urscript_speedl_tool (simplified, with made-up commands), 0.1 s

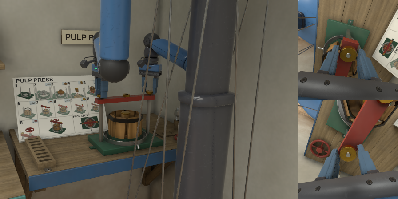R 15 290 1413, 0 100 0, -94 0 34, 41. L -189 290 1294, 0 100 0, -57 0 82, 41. Base. Camera 1270, 1 23 97, 100 -5 0

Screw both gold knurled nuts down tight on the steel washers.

right: speedl(in_tool([0.001, 0.000, 0.008, 0.00, 0.00, -2.24]), a=5)
right: rq_move(145)
left: speedl(in_tool([-0.011, 0.001, 0.006, 0.00, 0.00, -2.24]), a=5)
left: rq_move(144)
set_base([0.000, 0.000, 0.00])
